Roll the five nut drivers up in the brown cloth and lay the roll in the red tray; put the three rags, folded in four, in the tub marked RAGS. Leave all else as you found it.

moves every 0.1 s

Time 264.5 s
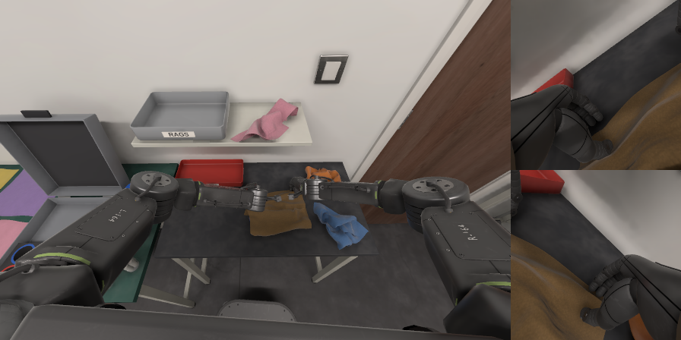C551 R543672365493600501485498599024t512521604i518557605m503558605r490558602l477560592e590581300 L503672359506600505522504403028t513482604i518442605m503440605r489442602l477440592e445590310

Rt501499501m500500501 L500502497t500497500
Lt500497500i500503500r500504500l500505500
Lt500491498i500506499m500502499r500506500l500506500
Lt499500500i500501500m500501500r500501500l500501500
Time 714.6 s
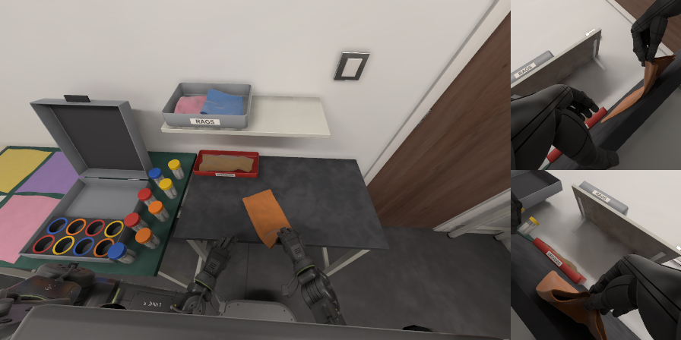C551 R524662316474570567475428565000t512534606i517543606m503543607r489538602l477540592e560620207 L482670306532567567471574439059t513497604i518424605m503425605r490424602l477423591e405608267

R493480517493500497500
R493480517494500497500
R492483518493499497500
R491487521491499497500
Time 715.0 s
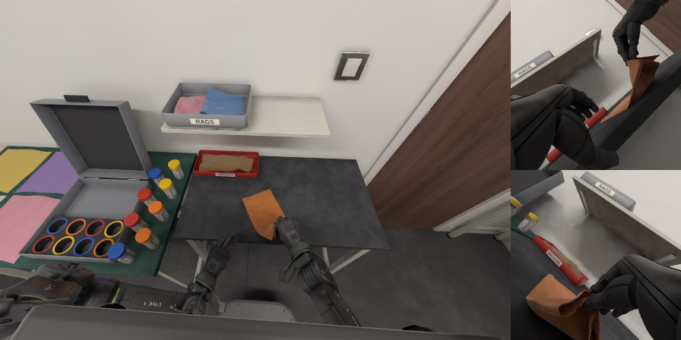C551 R521655323477576561473435571000t512534606i517543606m503543607r489538602l477540592e571622215 L482670306532567567471574439059t513497604i518424605m503425605r490424602l477423591e405608267

R490491522489499496500
R490492523489500496500
R490493523489500496500
R490493523489499496500
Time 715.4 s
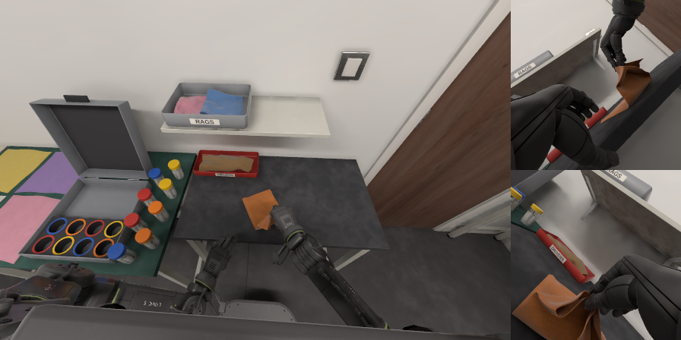C551 R518653331481584550470446579000t512534606i517544606m503543607r489538602l477540592e579623232 L482670306532567567471574439059t513497604i518424605m503425605r490424602l477423591e405608267

R489495522488499495500
R490499521488499495500
R490502520489499495500
R490504520489499496500e495496540
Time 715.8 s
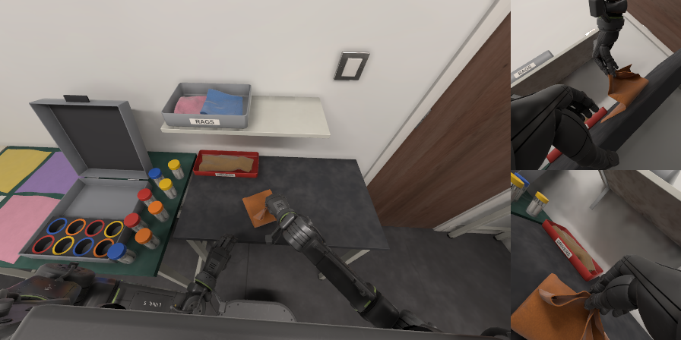C551 R514653339486592537466460585000t512534606i517544606m503543607r489538602l477540592e580622247 L482670306532567567471574439059t513497604i518424605m503425605r490424602l477423591e405608266

R490504520489499496500
R491505521489500496500
R492506519489500496500
R492508516490500496500
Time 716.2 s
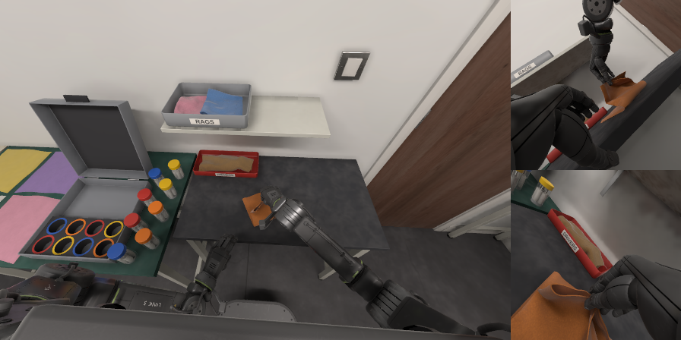C551 R511656346490597524464474590000t512534606i517544606m503543607r489538602l477540592e576621260 L482670306532567567471574439059t513497604i518424605m503425605r490424602l477423591e405608266

R493510513490500496500
R494511512491500496500
R495511513491500496500
R495511513491499496500
